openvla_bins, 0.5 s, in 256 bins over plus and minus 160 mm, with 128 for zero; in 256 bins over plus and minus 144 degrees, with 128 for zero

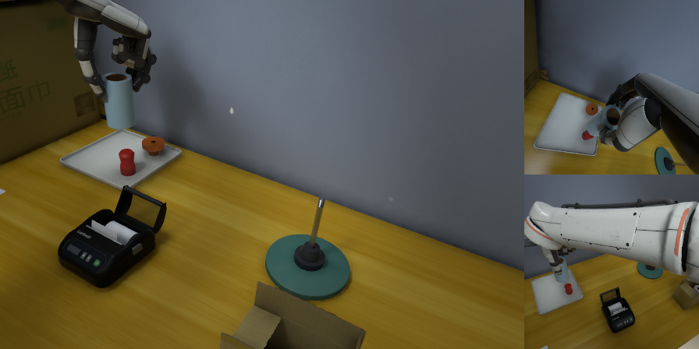R -292 -182 795, -10 83 54, 65 -36 67, 49, tips 22 32 176, 33 103 177, 9 103 177, -14 60 80, -31 59 72. Camera 1262, 10 -84 -54

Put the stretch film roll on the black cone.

202 137 76 128 133 131 65 128 128 128 128 128 128 128 128 128 128 128 128 128 128 128
